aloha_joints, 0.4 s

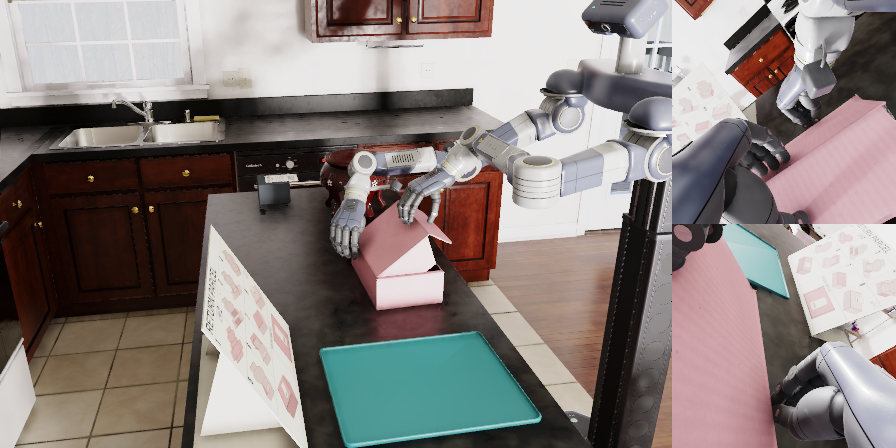R joints 2 69 -31 24 66 -66 -63, 693 -38 75, 5 10 -99, 42 90 11, 0, tips 15 43 124, 22 53 126, 4 51 125, -13 51 122, -27 53 109. L joints 12 86 -89 95 41 -89 87, 534 -9 175, 14 2 -99, -99 -9 -14, 52, tips 14 -13 125, 21 -80 125, 3 -80 126, -12 -80 122, -28 -81 109. Torso joints 673. Base. Camera 904 1427 750, -10 -92 -37, -99 12 -2
[0.215, 1.504, -1.562, 1.656, 0.715, -1.552, 1.527, 0.54, 0.014, -0.013, 0.125, 0.021, -0.080, 0.125, 0.003, -0.080, 0.126, -0.012, -0.080, 0.122, -0.028, -0.081, 0.109, 0.032, 1.198, -0.536, 0.424, 1.151, -1.160, -1.098, 0.00, 0.015, 0.043, 0.124, 0.022, 0.053, 0.126, 0.004, 0.051, 0.125, -0.013, 0.051, 0.122, -0.027, 0.053, 0.109, 0.673, 0.000, 0.000, 0.000]

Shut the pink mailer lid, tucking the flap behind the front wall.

[0.209, 1.447, -1.704, 1.711, 0.452, -1.534, 1.684, 0.39, 0.016, -0.017, 0.125, 0.021, -0.080, 0.125, 0.003, -0.079, 0.124, -0.012, -0.074, 0.122, -0.028, -0.076, 0.109, 0.029, 1.197, -0.534, 0.411, 1.153, -1.154, -1.108, 0.00, 0.016, 0.047, 0.123, 0.021, 0.049, 0.125, 0.004, 0.050, 0.125, -0.013, 0.051, 0.122, -0.027, 0.053, 0.109, 0.674, 0.000, 0.000, 0.000]
